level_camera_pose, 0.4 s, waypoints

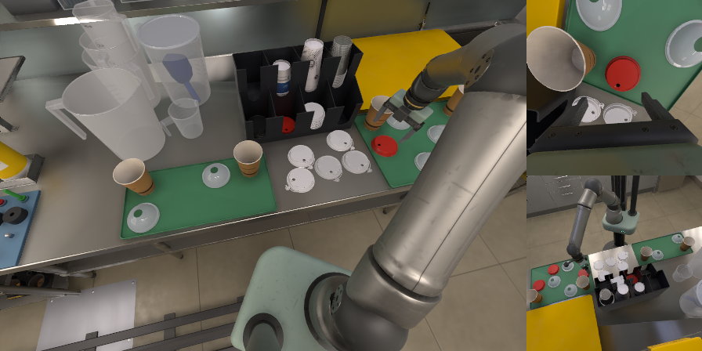R 424 567 504, -5 100 7, 63 9 -77, 98. Base. Head 20 60. Camera 672, 0 87 50, 100 0 0
R606642376495600507563509423098 B500500500 E500500

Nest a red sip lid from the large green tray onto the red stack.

R614649376495600506566508426098 B500500501 E502500
